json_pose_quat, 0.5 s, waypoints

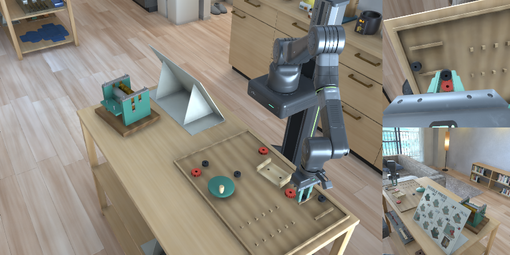R 437 527 57, 0 0 -100, 100 -8 0, 26. Base. Camera 1235 1061 1073, -41 -66 -63, -85 53 0
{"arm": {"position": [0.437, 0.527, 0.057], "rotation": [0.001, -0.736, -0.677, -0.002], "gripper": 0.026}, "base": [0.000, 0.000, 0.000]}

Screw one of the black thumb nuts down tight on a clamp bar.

{"arm": {"position": [0.518, 0.352, 0.104], "rotation": [0.002, -0.697, -0.717, -0.001], "gripper": 0.013}}
